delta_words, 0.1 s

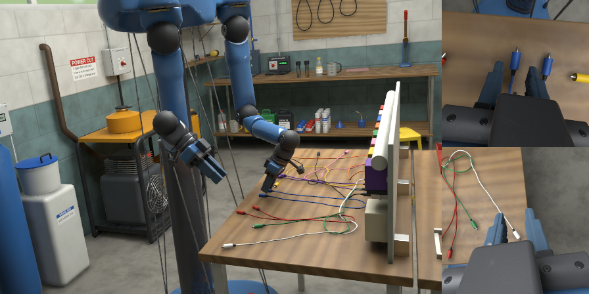R -48 429 1233, 64 73 -22, -33 0 -95, 28. L 120 635 1641, -41 88 23, 48 0 88, 34. Base. Camera 681, -3 27 96, 100 10 0

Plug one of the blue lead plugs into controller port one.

R right 0 L left 8 down 21 away 4 tipaway 1 cw 1 tipleft 1 B500500500
